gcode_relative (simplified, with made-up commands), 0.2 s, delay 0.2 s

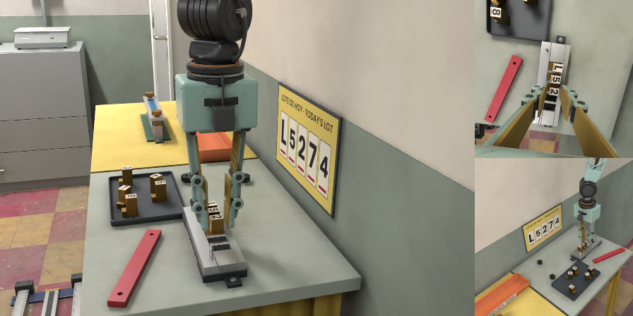R 418 -491 64, 0 0 -100, -1 -100 0, 32. Camera -301 -327 443, 90 -25 -35, -27 -96 0

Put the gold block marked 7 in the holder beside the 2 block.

G91 G1 X20.0 Y14.9 Z18.8 A-0.1 B-0.1 C5.8 S32.2
